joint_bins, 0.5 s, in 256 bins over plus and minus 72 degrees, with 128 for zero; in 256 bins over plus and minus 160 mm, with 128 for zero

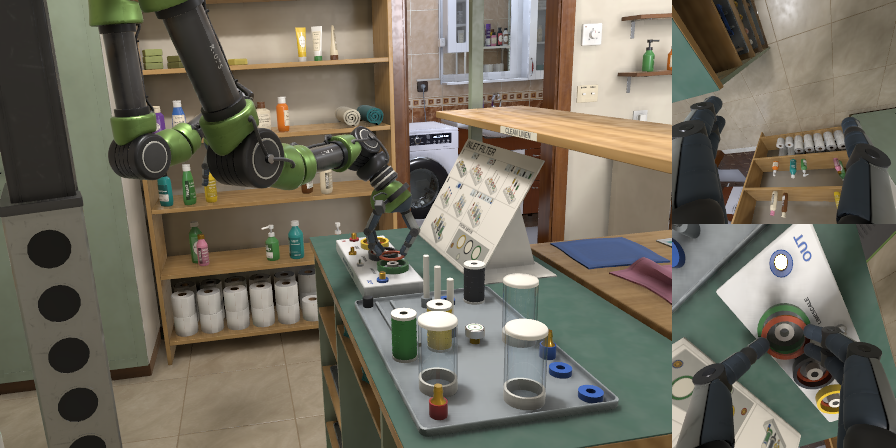R joints -28 16 75 -39 -80 -104, 558 -45 941, 0 0 -100, -71 71 0, 37, tips 0 -25 145, 12 29 147, -12 30 146. L joints 32 -6 119 -41 -113 -83, 344 462 1051, 17 10 -98, -78 62 -7, 126, tips 0 75 145, 12 -74 147, -12 -74 147. Torso joints 806. Base. Camera -96 -1131 1345, 42 87 -26, 90 -44 -5

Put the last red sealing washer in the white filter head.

128 129 124 128 131 130 45 128 128 128 128 128 128 128 128 128 128 128 128 128 128 128 255 128 128 128 128 128 128 128 128 128 128 128 128 128
